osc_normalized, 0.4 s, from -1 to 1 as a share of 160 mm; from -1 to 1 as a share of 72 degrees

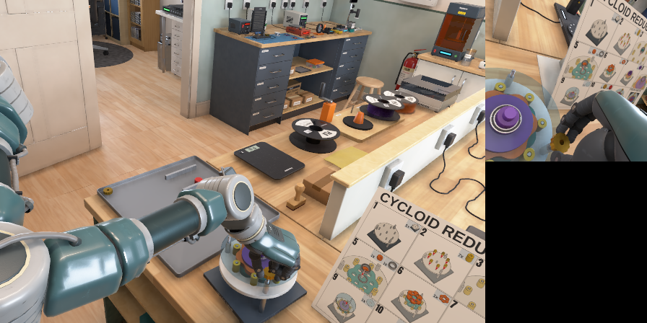R 378 -514 133, 3 2 -100, 80 -60 2, 18, tips 16 30 124, 23 64 125, 6 62 125, -10 43 56, -22 42 51. Base. Camera -46 -775 659, 65 56 -51, 70 -70 12

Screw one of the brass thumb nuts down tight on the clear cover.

[0.002, 0.002, -0.029, 0.000, 0.000, 0.000, 0.95, -0.006, 0.001, 0.002, 0.000, 0.000, 0.000, 0.000, 0.000, 0.000, 0.000, 0.000, 0.000, 0.000, 0.000, 0.000, 0.000, 0.000, 0.000]
